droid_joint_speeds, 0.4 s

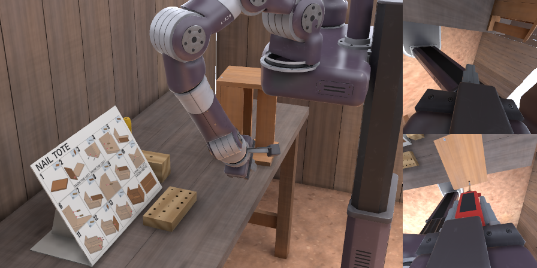R joints 48 0 22 129 0 28 -48, 231 -381 1250, 1 -1 -100, 0 -100 1, 46. L joints 58 64 38 108 56 26 -119, 146 172 1007, -5 -76 -64, 4 -65 76, 0. Torso joints 978. Base. Camera -185 1350 1663, 33 -84 -42, -93 -36 0

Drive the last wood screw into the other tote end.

[0.00, 0.03, 0.03, 0.00, 0.00, -0.05, 0.00, 0.62, 0.00, 0.00, 0.00, 0.00, 0.00, 0.00, 0.00, 1.00, 0.000, 0.000, 0.000, 0.000]
